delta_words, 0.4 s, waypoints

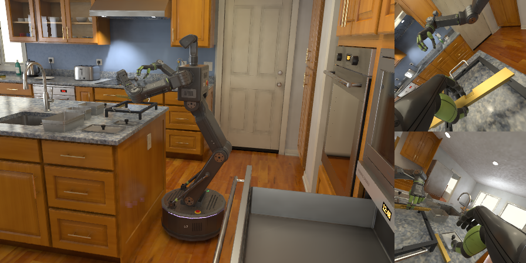R -468 316 2870, -36 80 -48, -69 -58 -44, 34, tips 15 22 124, 21 71 126, 4 72 125, -12 72 121, -27 74 109. L -498 438 2533, -1 99 14, -24 14 -96, 20, tips 15 -27 125, 24 -62 125, 7 -62 125, -10 -43 56, -22 -42 51. Base. Camera 1487, 1 27 96, 100 -2 0

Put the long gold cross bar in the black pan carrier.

R up 1 near 1 tipaway 0t500500500m500500500r500500500l500500500 L up 1 near 1 close 15t501489498i499504499m500506498r500500500l500500500 B512473516
